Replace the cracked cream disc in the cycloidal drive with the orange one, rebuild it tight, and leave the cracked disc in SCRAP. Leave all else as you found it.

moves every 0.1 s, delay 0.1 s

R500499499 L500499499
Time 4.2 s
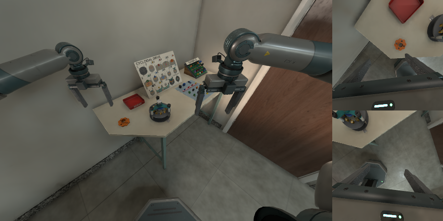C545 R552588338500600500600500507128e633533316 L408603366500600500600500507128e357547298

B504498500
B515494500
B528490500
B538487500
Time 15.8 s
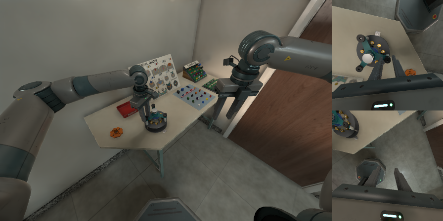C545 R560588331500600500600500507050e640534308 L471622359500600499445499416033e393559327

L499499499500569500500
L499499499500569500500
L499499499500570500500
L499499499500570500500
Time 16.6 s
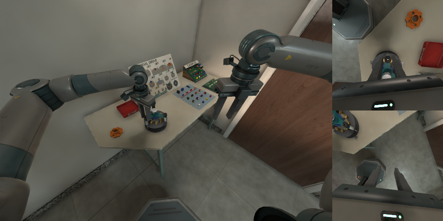C545 R560588331500600500600500507050e640534308 L471622359500600500424499565033e393557327

L499499499
hold
hold
L500499499500495500468
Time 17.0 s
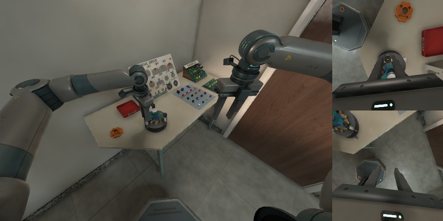C545 R560588331500600500600500507050e640534308 L471622359500600500437499578033e393557327

L500499499500476500500
L500500498500454499500
L500500498500438499500e500501500
L500499498500432499500
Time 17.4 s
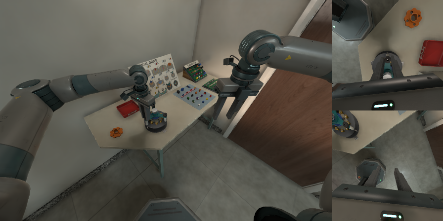C545 R560588331500600500600500507050e640534308 L471622359500600500415499552024e393557327

L500500499500431499500
L500500499500431499500
L500500499500431499500
L500500499500430499500e500502500
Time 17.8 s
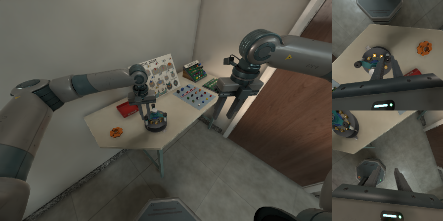C545 R560588331500600500600500507050e640534308 L471621359500600500404500470024e393557327

L500500499500430499500
L500500499500430499500
L499500498500431500500
L499500498500431500500
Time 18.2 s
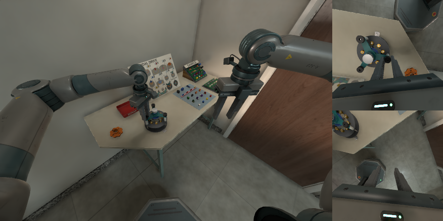C545 R560588331500600500600500507050e640534308 L471621359500600500451500413024e393557327

L499500498500431500500
L499500498500431500500e501503500
L499500498500431500500
L499500498500431500500
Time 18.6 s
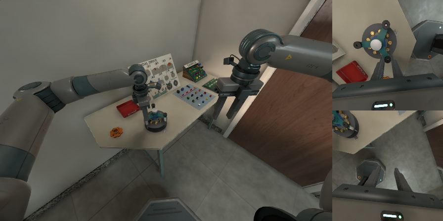C545 R560588331500600500600500507050e640534308 L471621359500600500543500410024e393560327

L499500498500431500500e500502500
L499499498500431500500
L500499498500430500500
L500500498500430500500
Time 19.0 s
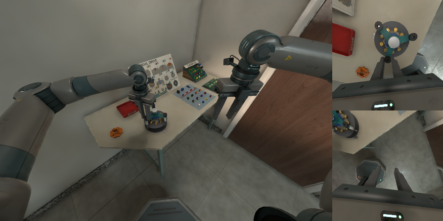C545 R560588331500600500600500507050e640534308 L471621359501600500596499472024e393560327

L500500498500431500500
L500500498500431500500e503504501
L500500498499431500500
L500500498499431500500
